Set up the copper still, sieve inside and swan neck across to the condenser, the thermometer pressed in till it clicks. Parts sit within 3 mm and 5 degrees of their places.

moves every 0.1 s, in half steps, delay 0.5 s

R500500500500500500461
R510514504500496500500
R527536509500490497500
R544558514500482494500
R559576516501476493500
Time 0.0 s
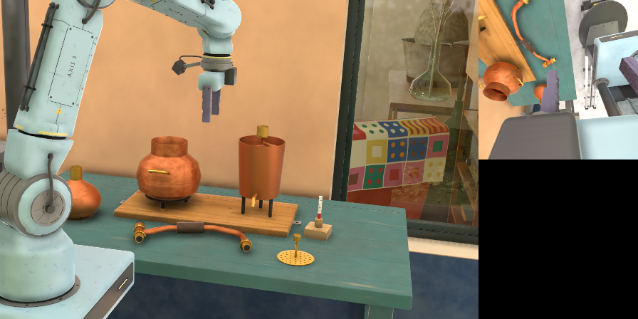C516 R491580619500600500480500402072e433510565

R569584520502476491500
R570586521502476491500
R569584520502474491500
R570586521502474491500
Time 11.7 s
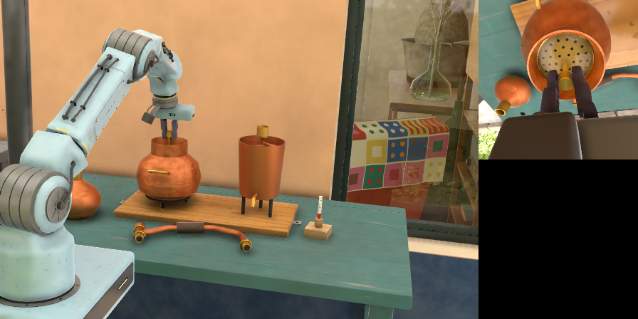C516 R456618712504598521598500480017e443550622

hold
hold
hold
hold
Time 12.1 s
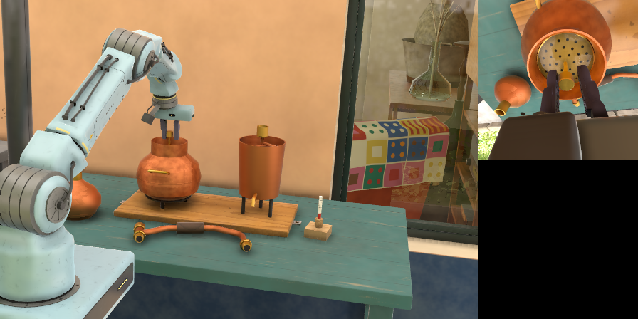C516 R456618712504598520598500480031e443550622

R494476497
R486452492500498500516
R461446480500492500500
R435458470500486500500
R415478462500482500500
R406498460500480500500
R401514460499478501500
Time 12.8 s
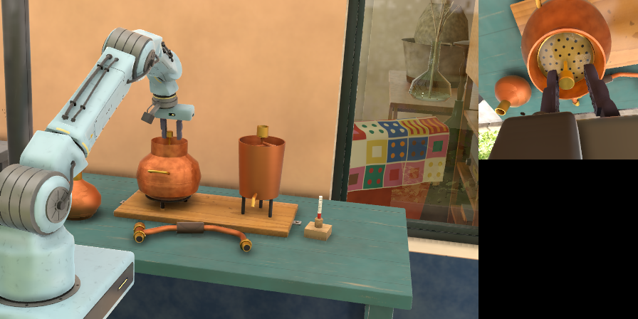C516 R455615711504598521598500480031e442547621

R404522460497478500500
R405532461499476499500
R409538463500476500500
R409546463500478500500
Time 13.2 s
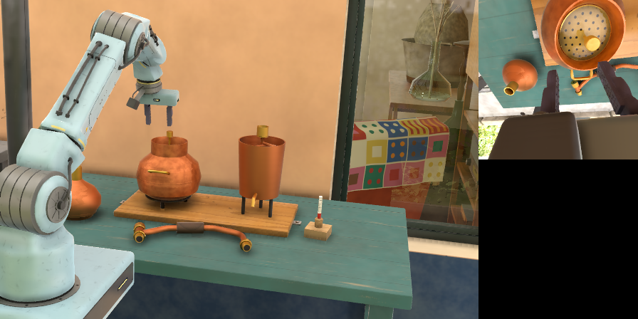C516 R442607706502598521599500489047e437539615

R411552464500478500500
R418556465499478501500
R428558469499480501500
R444550475500484500500
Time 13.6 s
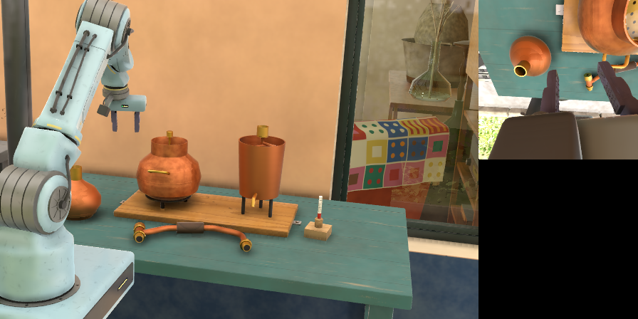C516 R418613696498598521600500509047e429532610

R463536484500488500500
R483518492
R494506497
hold
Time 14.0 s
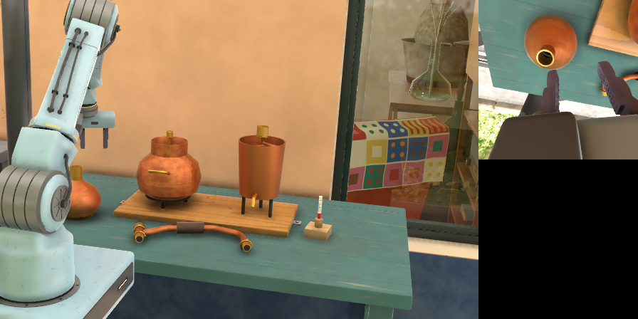C516 R402623689495598520597500523047e425531611

hold
R499520513500498500500
R498540526
R501548523
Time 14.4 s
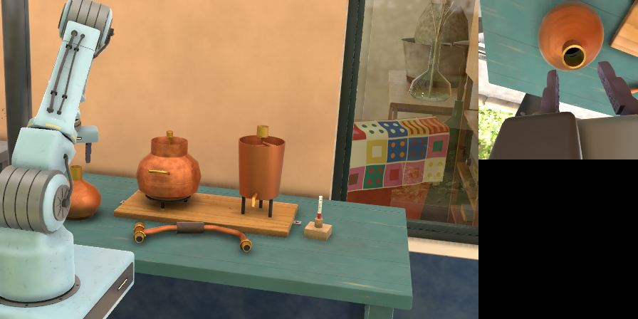C516 R393632685493598519595500532047e422533614

R507542510
R507526504
R503512503
hold
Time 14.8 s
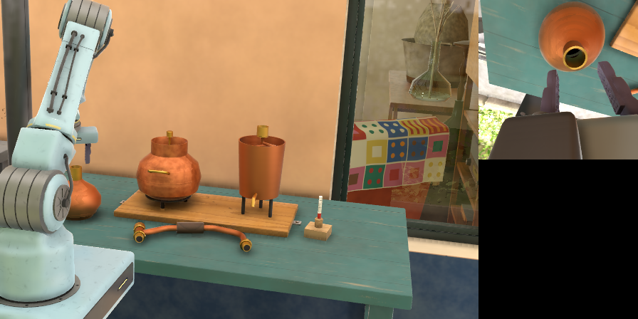C516 R392633686493598519594500533047e422535615

hold
R500500500501500501460
R500500500501500501460
R500500500500500500460
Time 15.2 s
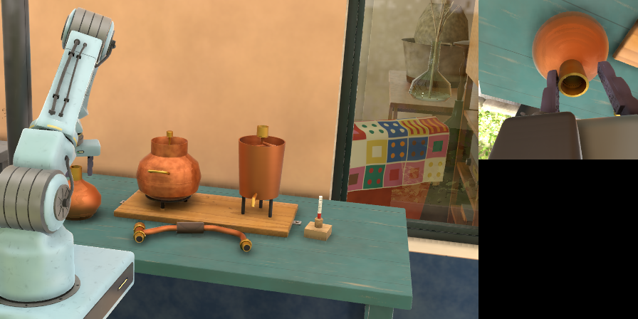C516 R393642689493598519594500533047e422540621

R500500500500500500463
hold
hold
hold
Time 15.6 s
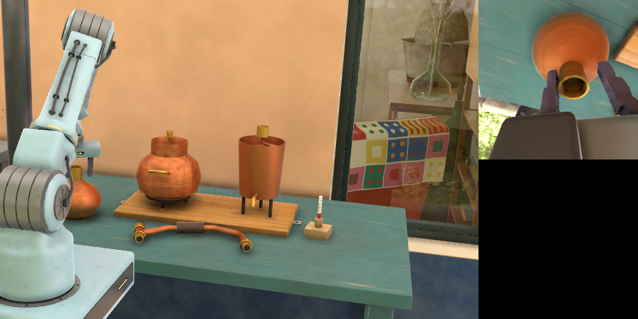C516 R393642689492598520594501533042e422540621

hold
R500474500
R503444500500502500500
R519420506501508499500
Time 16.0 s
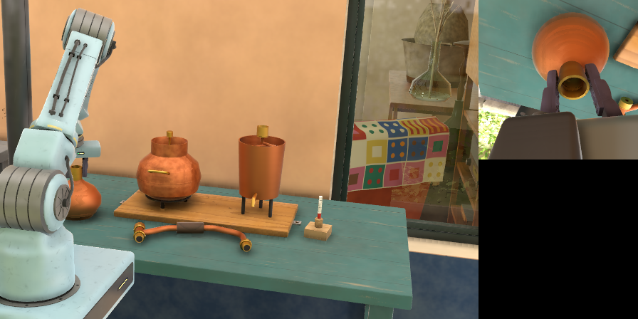C516 R393642689492598520594501533032e422540621

R534408510501514499500
R547404514500520500500
R553408516500522500500
R557414520500520500500
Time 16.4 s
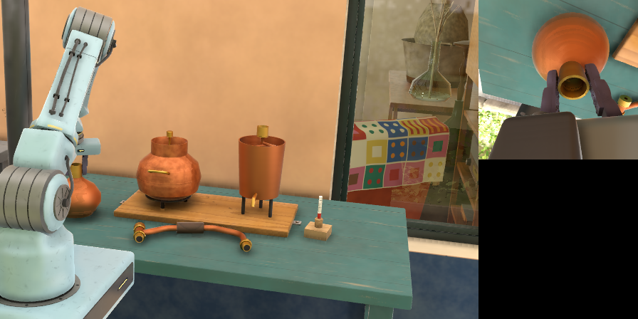C516 R393639689492598519594501533032e422540620

R565414522501522501500
R566418520503522500500
R570418521501522499500
R570426524500522500500
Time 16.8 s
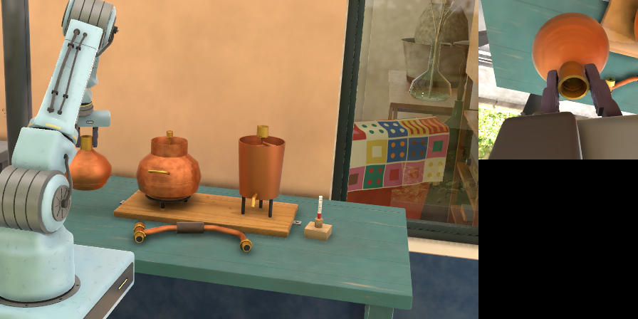C516 R401619691495598520598501521032e424532612

R576430527500522500500
R579438524500522500500
R577448525501520499500
R567464521501516499500
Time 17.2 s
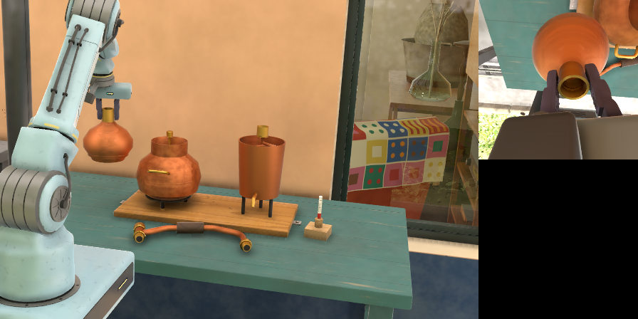C516 R417599696499598521600501502032e427528607

R550480516500512500500
R526492507
hold
hold
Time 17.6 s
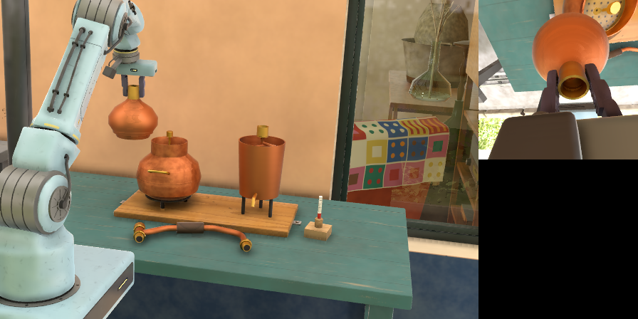C516 R432586701502598520599501487032e430530609

R499496499
hold
hold
R525498517
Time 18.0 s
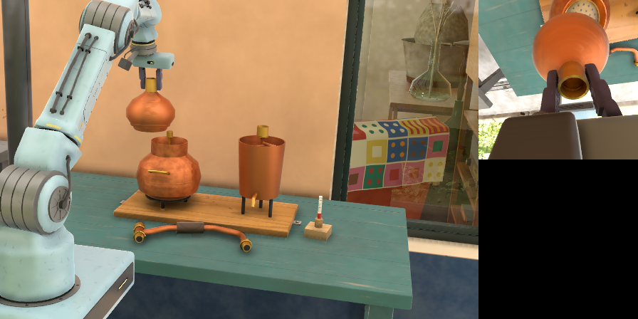C516 R442583704503598520598501480032e433534612

R551502533501502499500
R560522539
R549534532
R528542520
R509544505
R499534499
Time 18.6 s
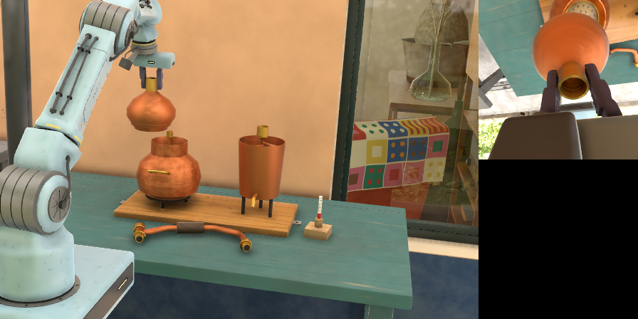C516 R443582706503598521598501481032e434536614

R500522500
R501512499
hold
hold
